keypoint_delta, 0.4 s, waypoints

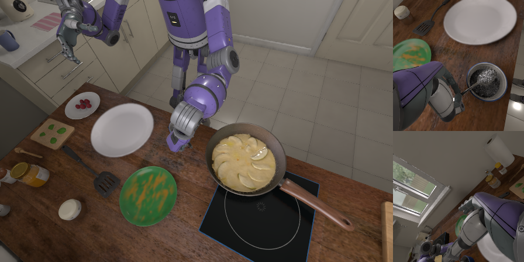R -393 313 553, 81 11 -58, -59 26 -76, 96, tips 15 -12 123, 21 106 124, 4 106 125, -13 107 122. L -91 603 339, 33 88 36, 85 -44 29, 0, tips 18 -38 106, 20 -51 107, 7 -44 67, -10 -42 59. Camera 1508, -8 85 53, 100 9 0

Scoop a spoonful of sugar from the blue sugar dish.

L500500500t500497498i500503498m500500500r500500500
